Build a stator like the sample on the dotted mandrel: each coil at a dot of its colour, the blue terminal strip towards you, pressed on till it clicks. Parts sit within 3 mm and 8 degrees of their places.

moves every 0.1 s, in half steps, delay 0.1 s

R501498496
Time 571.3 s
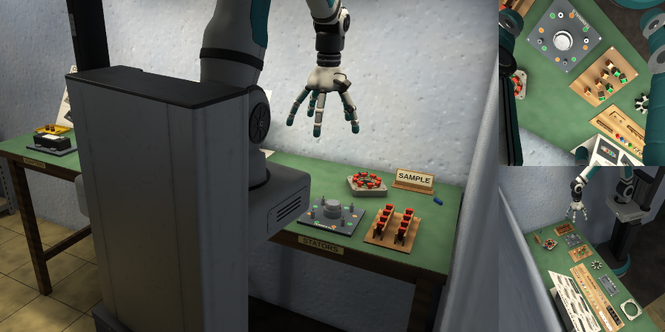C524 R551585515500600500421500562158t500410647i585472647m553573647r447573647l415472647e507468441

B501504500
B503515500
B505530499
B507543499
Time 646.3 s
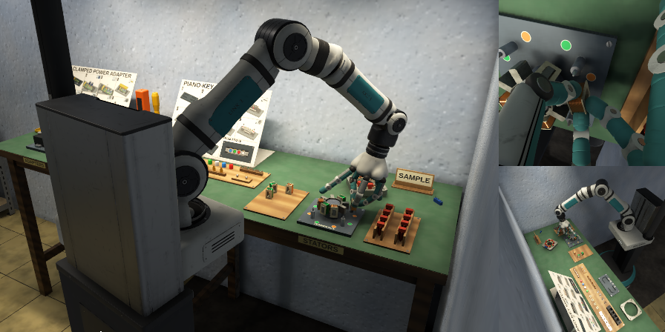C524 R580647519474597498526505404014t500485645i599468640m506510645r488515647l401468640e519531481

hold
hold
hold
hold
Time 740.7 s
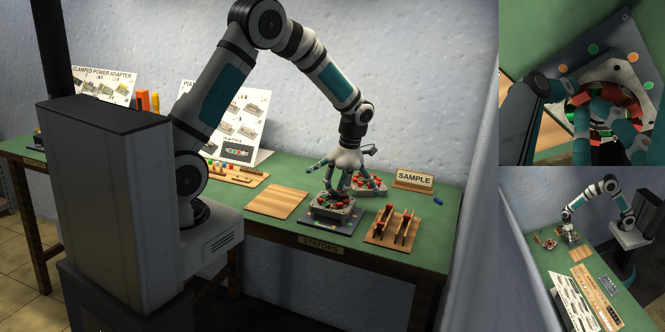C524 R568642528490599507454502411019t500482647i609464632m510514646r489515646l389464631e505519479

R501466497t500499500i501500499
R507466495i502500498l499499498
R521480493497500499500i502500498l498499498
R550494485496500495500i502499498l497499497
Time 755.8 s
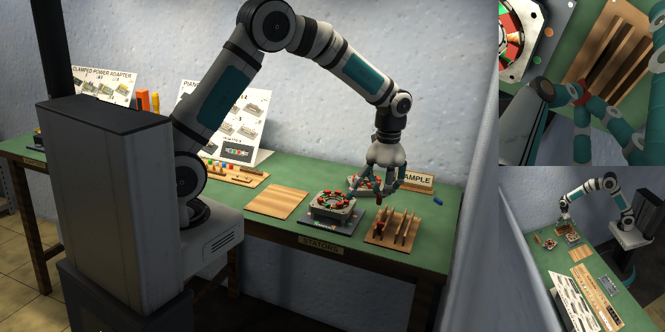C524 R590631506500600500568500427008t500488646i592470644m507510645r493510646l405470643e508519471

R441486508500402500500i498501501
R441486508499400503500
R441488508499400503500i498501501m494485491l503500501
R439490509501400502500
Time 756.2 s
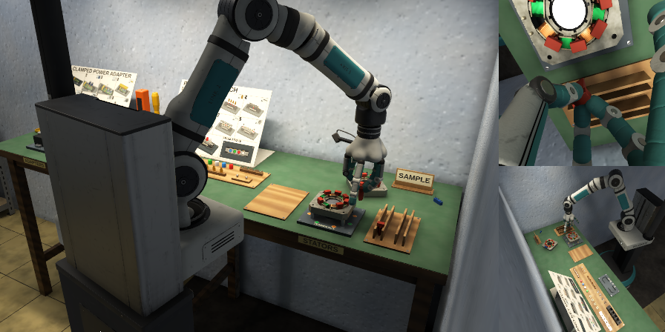C524 R578629508500600500600500492008t500488646i591471645m507510645r493510646l408471644e499513470

R439488509500402500500
R441490508500404500500
R447502506498412501500
R455516505499426503500m495485490r505484490
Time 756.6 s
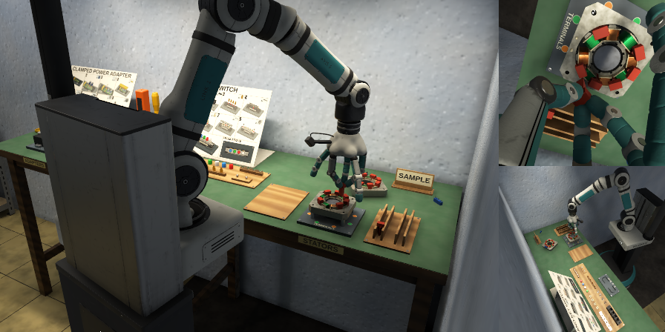C524 R565627511500600500579500561008t500488646i590471645m507510646r493510646l411471645e490509468

R472530504501452502500
R487534500500476500500
R495524498500490500500
hold
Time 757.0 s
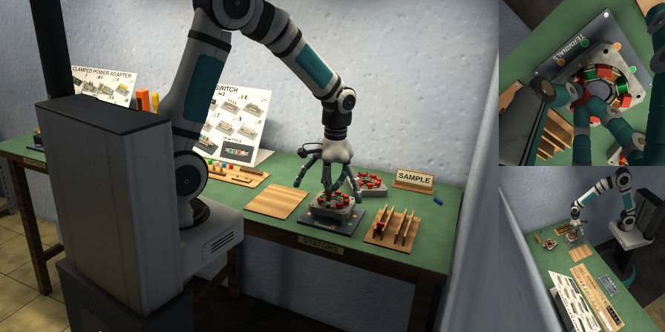C524 R558632512500600499551501586008t500488646i590471645m507510645r493510645l411471645e489509468

hold
Rm496485491r505484490
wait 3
R501500496
hold
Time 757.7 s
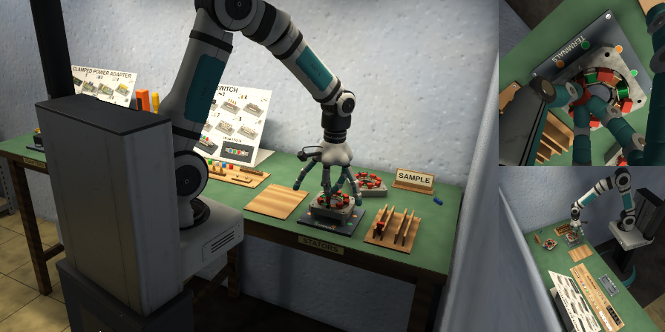C524 R558634512500600499549501587008t500488646i590471645m507510645r493510645l411471645e490509469

hold
hold
R498504501497498499500
R496512501497496497500t500520486m497485491r504484490
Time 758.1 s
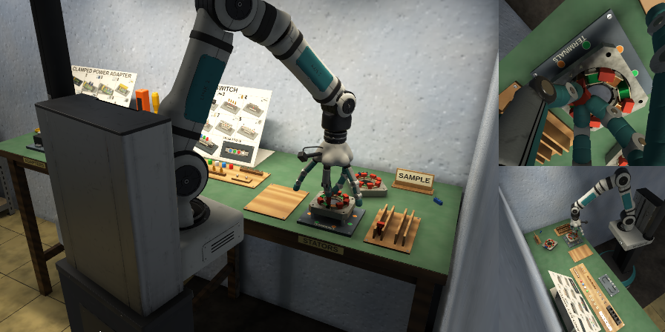C524 R558634511500600499549501587008t500488646i590471645m507510645r493510645l411471645e490509469

R497522499
R499528498
R499528498
R499526498t500516490m496490494r504489493
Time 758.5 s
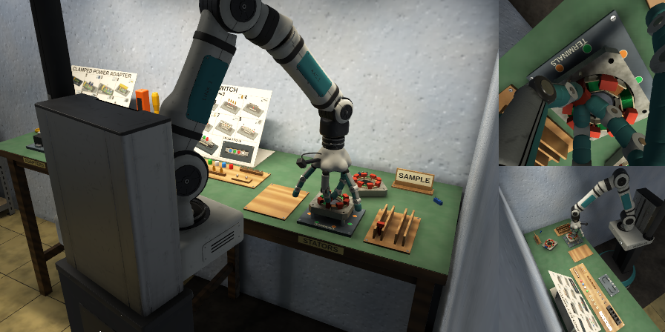C524 R558639512501600497548502588008t500488646i590471645m507510645r493510645l411471645e492510470

R499514498500500500500t500505497m499496498r501496498
R499504498t500499500m501500500r499500500
Rm501500500
Rm501501500r499501500
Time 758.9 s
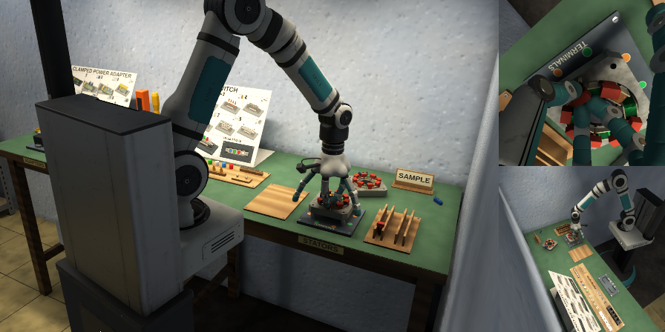C524 R558642511501600497548502588011t500486646i590471645m508511646r492511646l411471645e494511472

Rt500500499
Rt500498499m502502499r498502499
hold
Rm502501500
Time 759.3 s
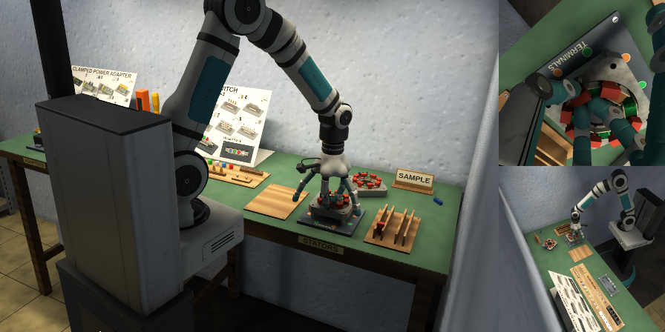C524 R558642512501600497548502588014t500484646i590471645m509512645r491512645l411471645e494511472

Ri507498497m501501501r499501501l493498497
Rt500499501i513496492m501501501r499502501l487496492
Ri517494488m501501501l487496492
Rt500499501i515495489m501501501r499501501l487496491
